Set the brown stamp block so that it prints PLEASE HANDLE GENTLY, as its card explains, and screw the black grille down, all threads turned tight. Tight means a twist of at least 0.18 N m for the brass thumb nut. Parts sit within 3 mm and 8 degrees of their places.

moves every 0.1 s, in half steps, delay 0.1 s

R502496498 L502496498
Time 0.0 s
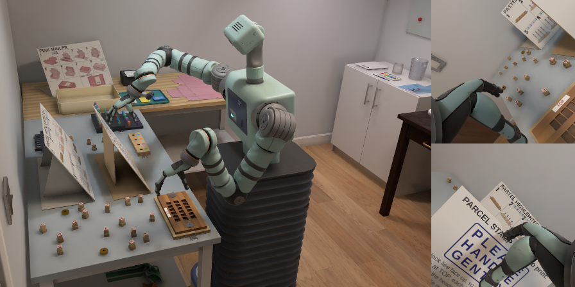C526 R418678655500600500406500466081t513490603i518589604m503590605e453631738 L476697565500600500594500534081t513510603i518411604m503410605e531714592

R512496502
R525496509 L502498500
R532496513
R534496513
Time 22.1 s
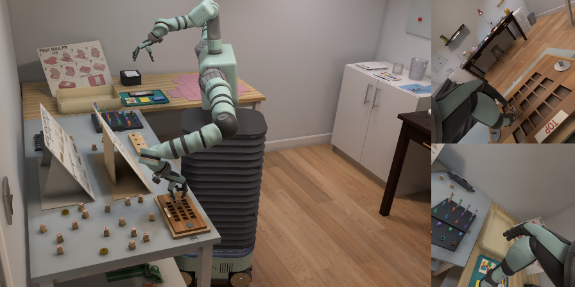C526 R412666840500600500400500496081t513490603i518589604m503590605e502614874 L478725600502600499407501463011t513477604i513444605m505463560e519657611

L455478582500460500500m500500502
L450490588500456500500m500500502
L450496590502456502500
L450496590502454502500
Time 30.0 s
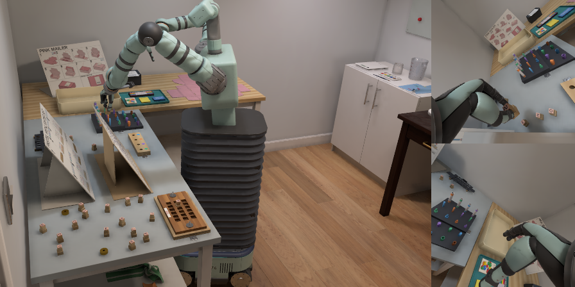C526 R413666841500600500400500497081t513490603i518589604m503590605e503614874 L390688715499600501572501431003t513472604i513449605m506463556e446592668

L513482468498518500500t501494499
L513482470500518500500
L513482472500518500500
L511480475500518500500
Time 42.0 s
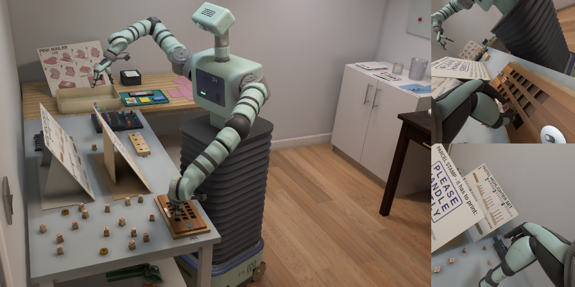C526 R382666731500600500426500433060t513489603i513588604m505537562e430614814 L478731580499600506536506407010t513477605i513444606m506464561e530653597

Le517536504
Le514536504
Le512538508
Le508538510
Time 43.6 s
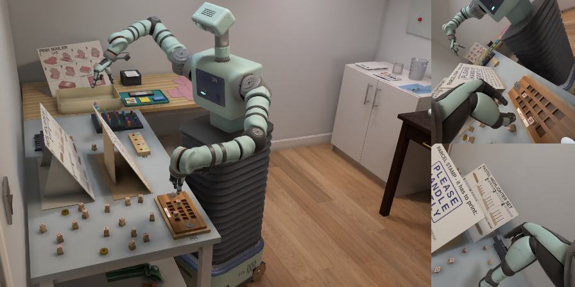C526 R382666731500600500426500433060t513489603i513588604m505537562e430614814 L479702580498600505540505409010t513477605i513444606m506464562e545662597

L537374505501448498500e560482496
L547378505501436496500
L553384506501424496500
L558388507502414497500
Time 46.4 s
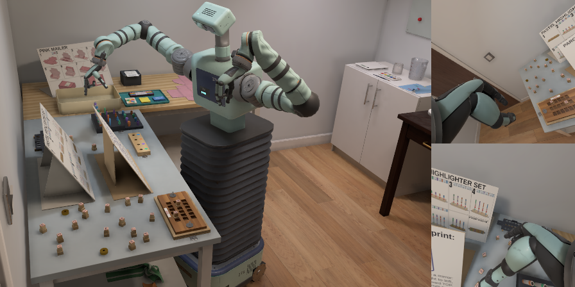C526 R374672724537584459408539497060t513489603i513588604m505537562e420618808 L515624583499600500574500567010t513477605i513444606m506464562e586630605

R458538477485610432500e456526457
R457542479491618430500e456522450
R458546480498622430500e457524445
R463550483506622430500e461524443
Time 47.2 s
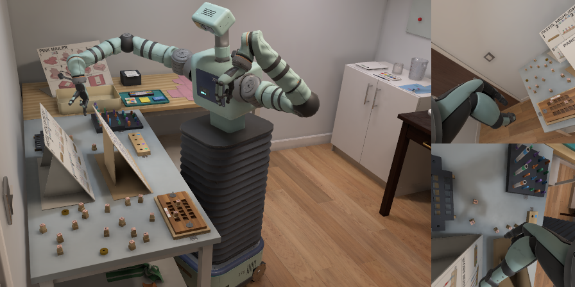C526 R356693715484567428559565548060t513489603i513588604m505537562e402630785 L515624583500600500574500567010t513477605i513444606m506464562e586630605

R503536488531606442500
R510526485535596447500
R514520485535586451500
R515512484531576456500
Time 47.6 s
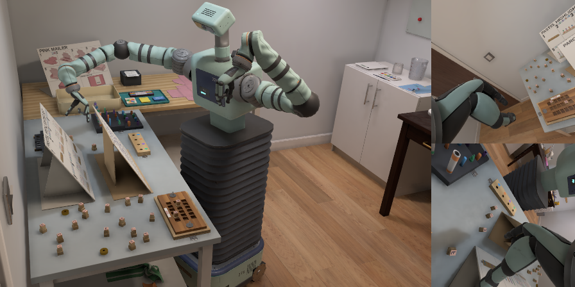C526 R356701713476591466597523494060t513489603i513588604m505537562e397635773 L515624583500600500574500567010t513477605i513444606m506464562e586630605

R515508484529564464500
R513504484525552469500
R512500486519540474500e498506463
R511498491514530483500
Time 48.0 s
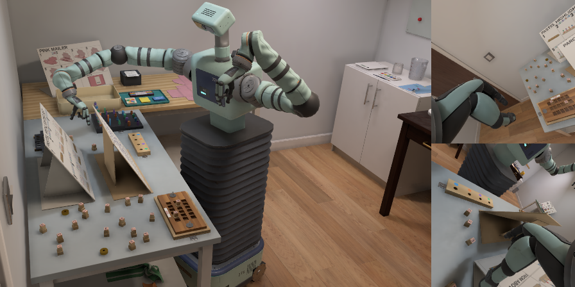C526 R360704710494600494588503453060t513489603i513588604m505537562e396639764 L515624583500600500574500567010t513477605i513444606m506464562e586630605

R506496494508518491500
hold
R503498502501502498500
R503498502500500500500
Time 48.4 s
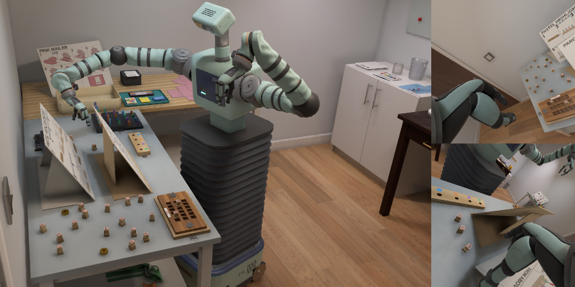C526 R361704709500600500582500443060t513489603i513588604m505537562e396639761 L515624583500600500574500567010t513477605i513444606m506464562e587630605

hold
Rt500501500i500499500
R503500507t500506501i500493501
R502504516t500511501i500489501
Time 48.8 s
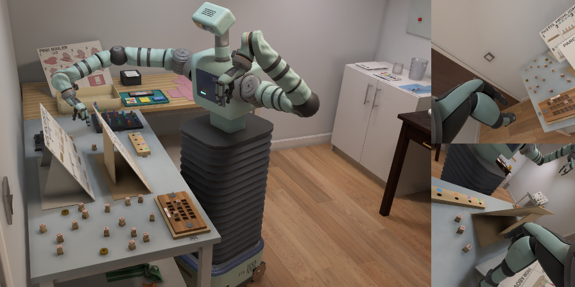C526 R361704709500600500582500443058t513490603i513585605m505537562e396640761 L515624583500600500574500567010t513477605i513444606m506464562e587630605

R500508522t500515501i500490500
R502510523t500513500
R502512526t500512500i500494499
R503516528t500512500i500491500
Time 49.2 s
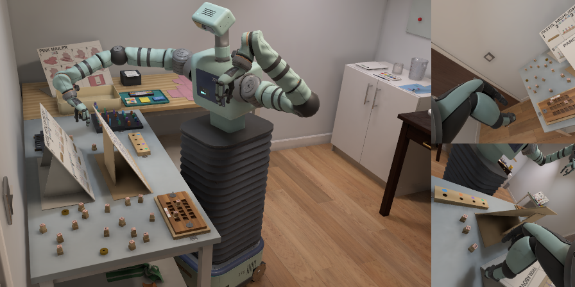C526 R361706713500600500582500443036t513506605i513573606m505537562e396640763 L515624583500600500574500567010t513477605i513444606m506464562e587630605

R506522530t500512500i500490500
R509526530t500510500i500489500
R516528523t500499500i500497500
R522530510t500504499i500493499m500500498
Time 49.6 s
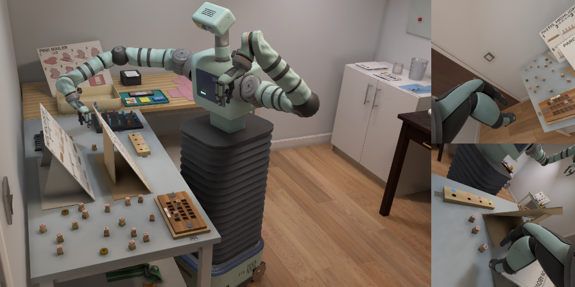C526 R362712719500600500582500443017t513519605i513561606m505537562e396642768 L515624583500600500574500567010t513477605i513444606m506464562e586630605

R525528495t500502500i500496500m500499500
R527524484t500504500m500500501
R526520479i500496499m500500501
R522520478i499500500
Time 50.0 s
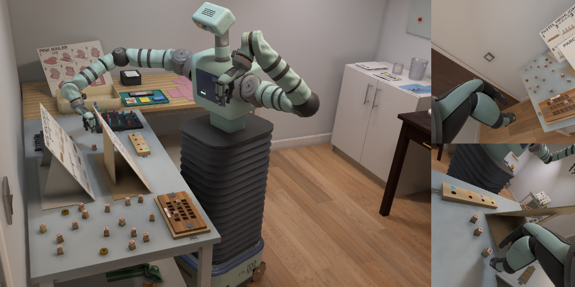C526 R367719717500600500582500443013t513521604i513557606m505536562e397644770 L515624583500600500574500567010t513477605i513444606m506464562e586630605

R519522482500498500500
R516522487i500501500
R512522493
R507524497
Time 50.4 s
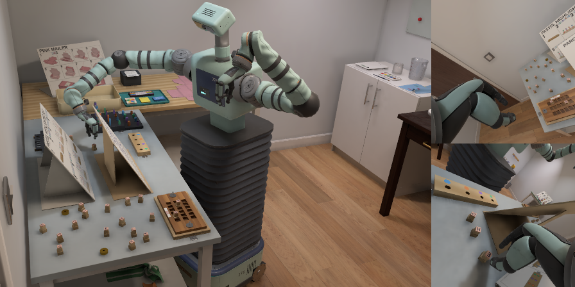C526 R371724713500600500583500444012t513522605i513557605m505537562e396647768 L515624583500600500574500567010t513477605i513444606m506464562e586630605

R503522499
R502520501
R502518501
R502516501
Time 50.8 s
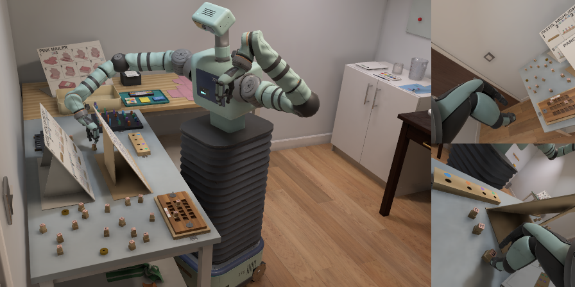C526 R371730713500600500583500444012t513522605i513556605m505537562e396650767 L515624583500600500574500567010t513477605i513444606m506464562e586630605

R502514501
R502512501
R502508501
R501506503
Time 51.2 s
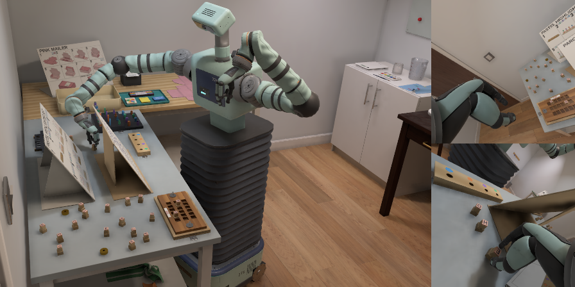C526 R371733713500600500583500444012t513522605i513556605m505537562e397653765 L515624583500600500574500567010t513477605i513444606m506464562e586630605

hold
hold
R502498501
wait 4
R504496501500502500500t500504500i500497500
R507496500t500505500i500496500
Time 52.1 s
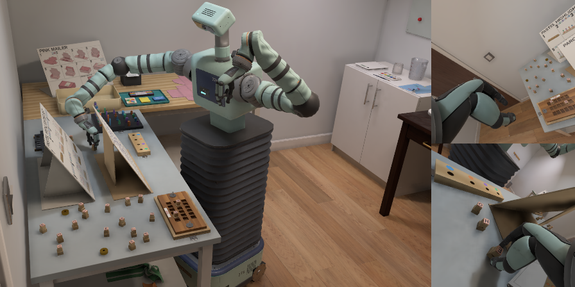C526 R371734713500600500583500444012t513522605i513556605m505537562e397654765 L515624583500600500574500567010t513477605i513444606m506464562e586630605

Rt500505500i500496500
Rt500505500i500496500
Rt499505500i500496500
Rt499501500
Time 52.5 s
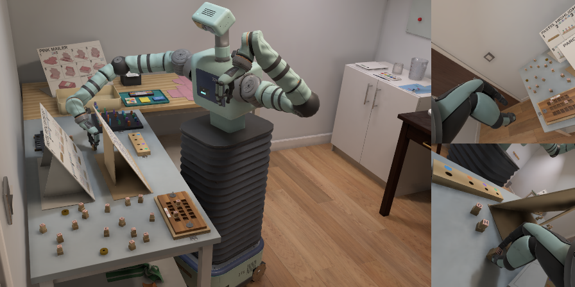C526 R372734713500600500582500443005t513527605i513552605m505537562e397653765 L515624583500600500574500567010t513477605i513444606m506464562e586630605

Rt500503499i500496499
Rt501505498i501495498m500500497
Rt501508498i501494498
R502494501
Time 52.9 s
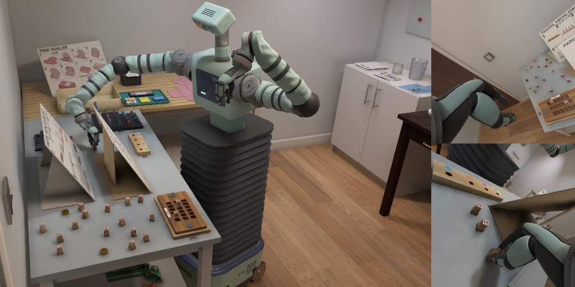C526 R372734713500600500582500443004t513528605i513551605m505537561e397653765 L515624583500600500574500567010t513477605i513444606m506464562e586630605

R499470502m500500497
R498444506
R503420514500498500500
R508406527t501506498m500500498
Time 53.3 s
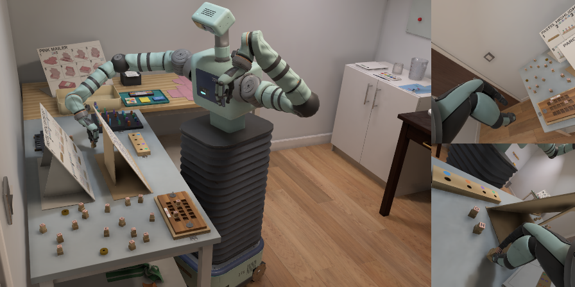C526 R371728713500600500582500443003t513529605i513551605m505537558e397649768 L515624583500600500574500567010t513477605i513444606m506464562e586630605

R514404548
R519406563
R518406564
R516406556
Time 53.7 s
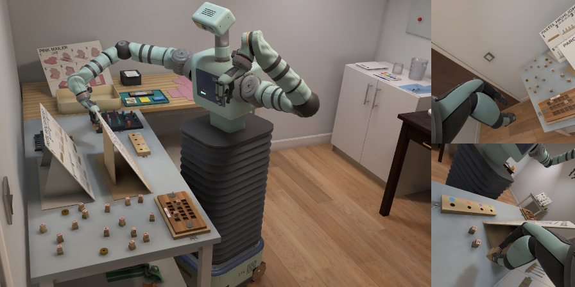C526 R373708723499600500583501444003t513529604i513551605m505537556e400636781 L515624583500600500574500567010t513477605i513444606m506464562e586630605

R511410538
R507414519
R503426507
R501440503
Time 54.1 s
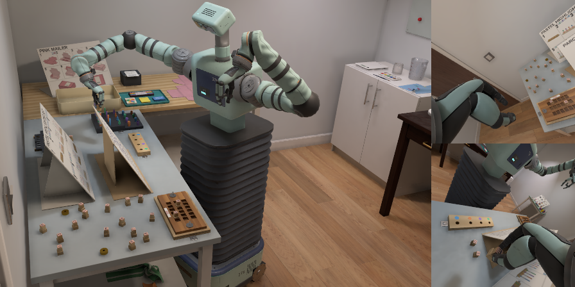C526 R376689731499600500583501444003t513529604i513551605m505537556e405627791 L515624584500600500574500567010t513477605i513444606m506464562e586630605

R502466501
R503488502
hold
hold
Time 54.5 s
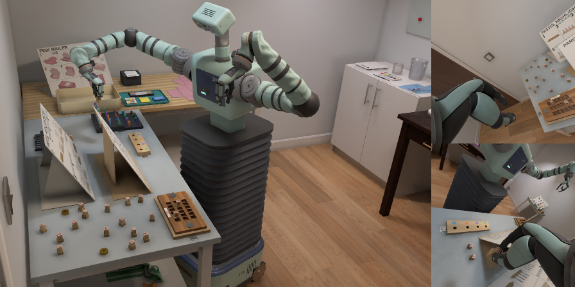C526 R376681731500600500583500444003t513529604i513551605m505537556e406625791 L515624583500600500574500567010t513477605i513444606m506464562e586630605

B500501500
B500507501
B501518501
B502530500
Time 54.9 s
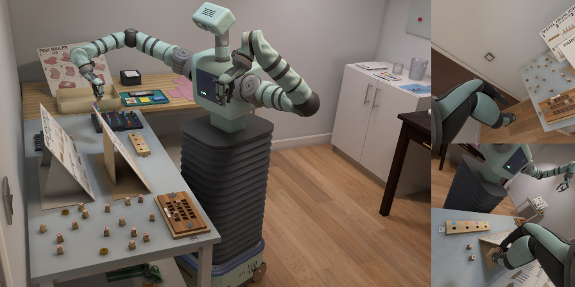C526 R376682730500600500583500444003t513529604i513551605m505537556e407625790 L516623583500600500574500567010t513477605i513444606m506464562e587630604

B502541501
B502551501
B503558501
B503561501
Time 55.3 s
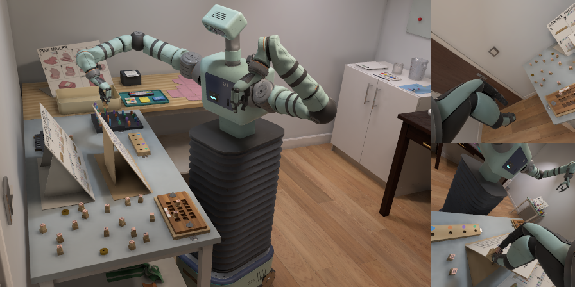C526 R389681714500600500583500444003t513529604i513551605m505537556e417625777 L529624567500600500574500567010t513477605i513444606m506464562e599630591

B503562502
B503560502
B503555501
B502547501
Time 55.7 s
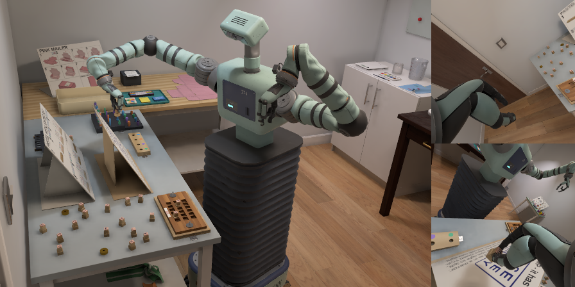C526 R407681692500600500583500445003t513529604i513551605m505537556e434625755 L547624545499600500574500568010t513477605i513444606m506464562e616630570

B501538501
B501527500
B501513500
hold
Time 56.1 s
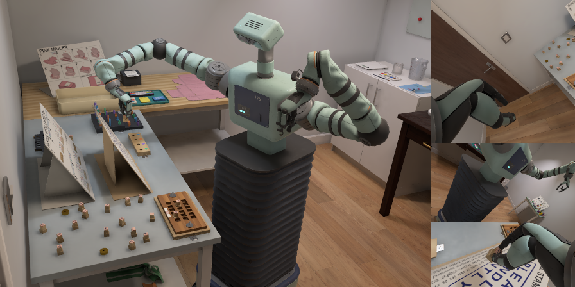C526 R417680680500600501583501445003t513529604i513551605m505537556e445625742 L558624534499600500574500568010t513477605i513444606m506464562e627630557

hold
hold
R504494498
hold
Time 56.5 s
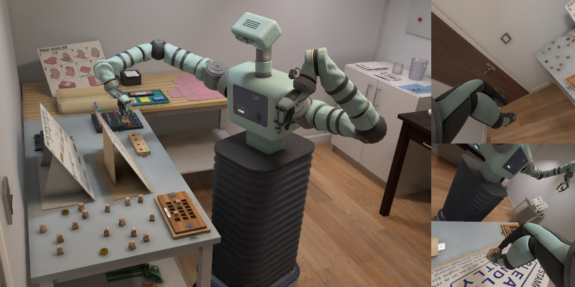C526 R415681682500600500583500445003t513529604i513551605m505537556e445625741 L556623535500600500574500568010t513477605i513444606m506464562e628630556

hold
hold
hold
hold
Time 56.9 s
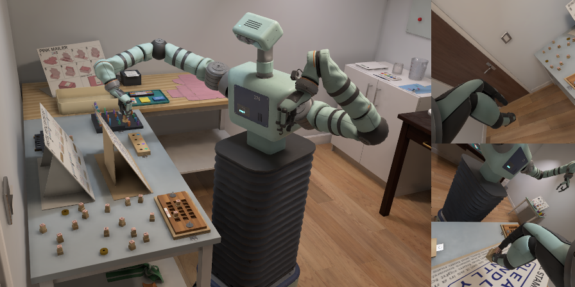C526 R416681681500600500583500445003t513529604i513551605m505537556e445625741 L557624534499600500574500568010t513477605i513444606m506464562e628630556

R502498501500498500500
R504502491500490500500
R508508477499474502500
R512516460498458503500
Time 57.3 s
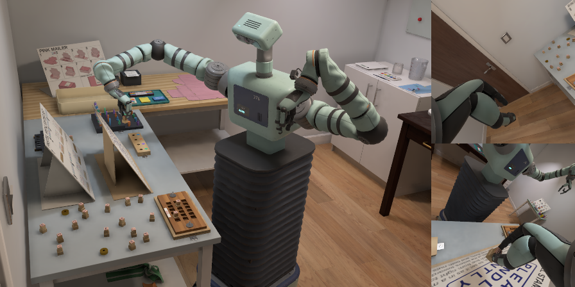C526 R416682679500600500587500450003t513529604i513551605m505537556e445625740 L557623535500600500574500568010t513477605i513444606m506464562e628630556

R516524443498442503500
R521530430497424505500
R530532416497410505500
R541530403494396506500
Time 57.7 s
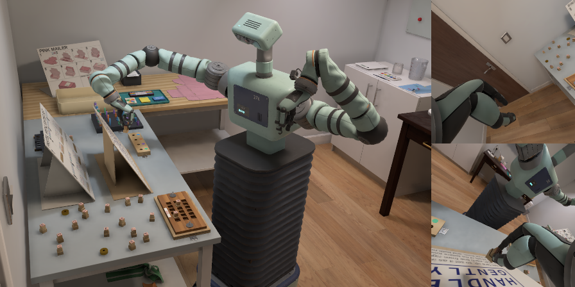C526 R420688666498600497600502498003t513529604i513551605m505537556e439628725 L556624535500600500574500568010t513477605i513444606m506464562e628630556

R552530390492382504500
R566528380492368502500
R584526371490352501500
R606524367489336498500e552494344
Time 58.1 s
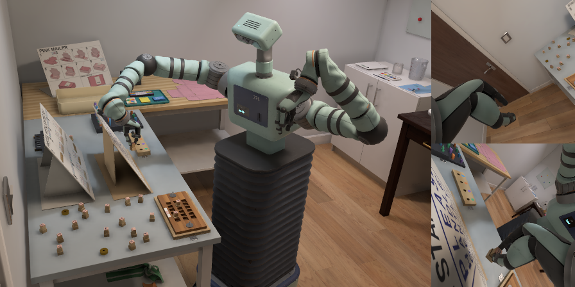C526 R432695640503600491560506580003t513529604i513551605m505537556e438629694 L557624534500600500573500568010t513477605i513444606m506464562e628630556

R630522368490324493500e565498360
R650518377492318490500e573502378
R662516395496318488500e572508399
R661512418501332488500e563518424
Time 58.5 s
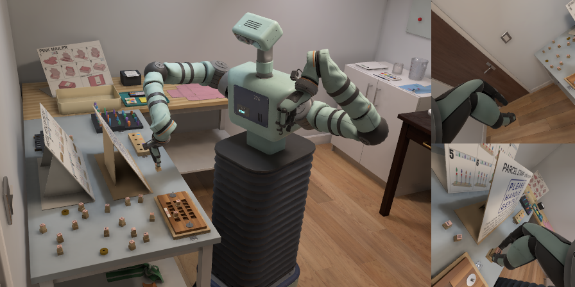C526 R462701612518598501436511576003t513529604i513551605m505537556e451628663 L557624534500600500573500568010t513477605i513444606m506464562e628630557

R644508443501356491500e552522444
R622506462501382491500e537524462
R595504477502410494500e527524475
R567502487501438496500e514522486
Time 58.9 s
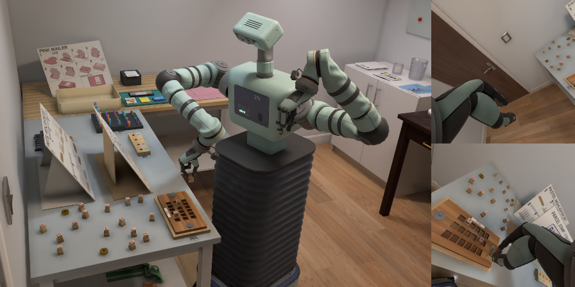C526 R492703600512597521402515486003t513529604i513551605m505537556e463632650 L557624534500600500574500568010t513477605i513444606m506464562e628630556

R538498494499466497500e507514493
R516498501499486497500
hold
hold
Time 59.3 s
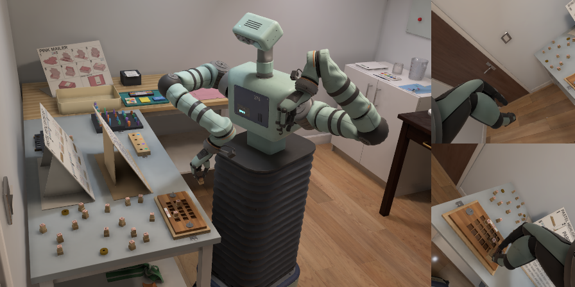C526 R499703599508597524408516464003t513529604i513551605m505537556e466634647 L557624534500600500574500568010t513477605i513444606m506464562e628630556

hold
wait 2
R498498506
hold
hold
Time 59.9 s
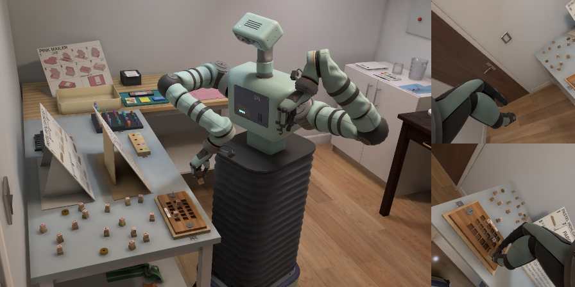C526 R499704599508597524408517464003t513529604i513551605m505537556e465634647 L557624534499600500574500568010t513477605i513444606m506464562e628630556

hold
R482508495
R461520486e496506502
R444532479e491512506
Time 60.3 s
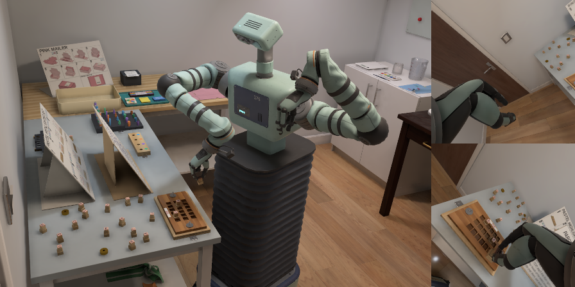C526 R497704599508597524408517464003t513529604i513551605m505537556e465635648 L557624534499600500574500568010t513477605i513444606m506464562e628630556

R435538475
R435538475
R440534479
R449528483
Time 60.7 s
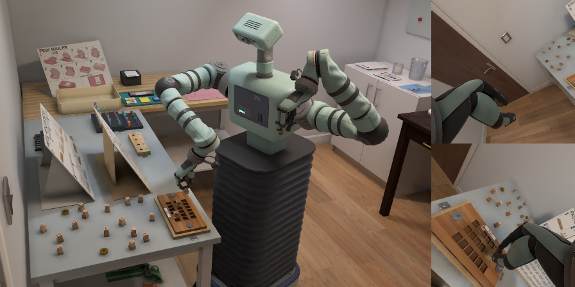C526 R484713593508597525408517464003t513529604i513551605m505537556e463639649 L557624534500600500574500568010t513477605i513444606m506464562e628630556

R460524485
R471518490
R481514497
R490506501
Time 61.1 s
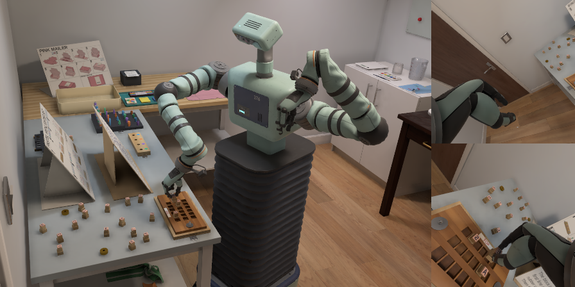C526 R474719589508597524408517464003t513529604i513551605m505537556e462644650 L557624534499600500574500568010t513477605i513444606m506464562e628630556

R497500501
R499498502499500502500
hold
hold
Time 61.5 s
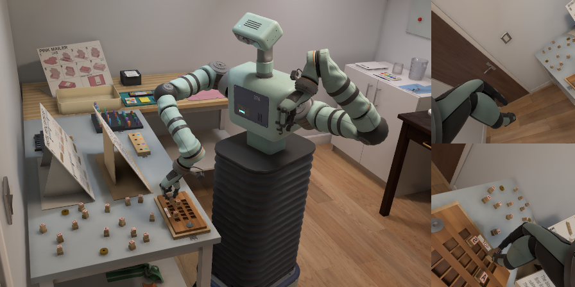C526 R473720589508597524408516464003t513529604i513551605m505537556e462645650 L557624534499600500574500568010t513477605i513444606m506464562e628630556

R501496503
hold
R501496503
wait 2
R499516504496502495500
R498532506493504493500
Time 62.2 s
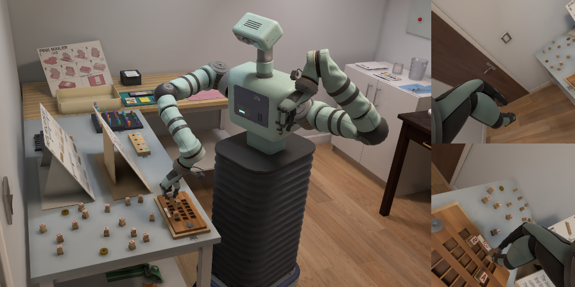C526 R473721589508597523408516464003t513529604i513551605m505537556e462645650 L557624534499600500574500568010t513477605i513444606m506464562e628630556

R497532508
R499522504
R501512503498500499500
R502506501
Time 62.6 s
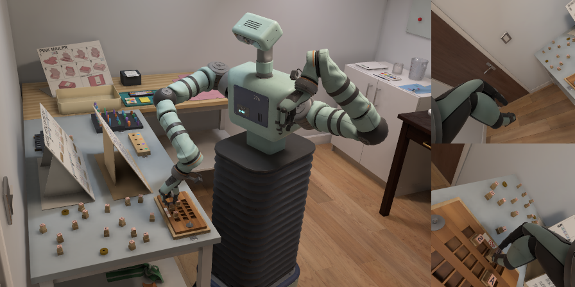C526 R473727589511597521408518465003t513529604i513551605m505537556e461650651 L557624534500600500574500568010t513477605i513444606m506464562e628630556

R499502497
R498500496
R499498502489500505500
R502500508480500508500e490490508
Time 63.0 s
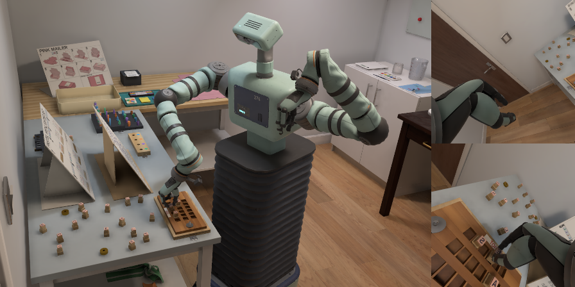C526 R473728588511597519408517465003t513528604i513551605m505537556e462651651 L557624534499600500574500568010t513477605i513444606m506464562e628630556

R502502511476500510500e490484508
R504502512476500510500e492484504
R504504512478500507500e497484501
R503506514483500508500e501486498
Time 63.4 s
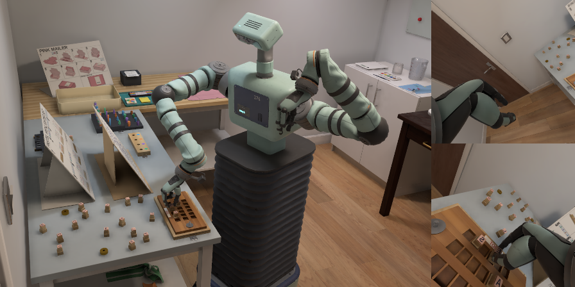C526 R473729589504600502407504463003t514528604i513551605m505537556e459648653 L557624534499600500574500568010t513477605i513444606m506464562e628630556

R502506511489500505500t499506498i501493498e503490495
R500506507e503496495
Re506498494
hold
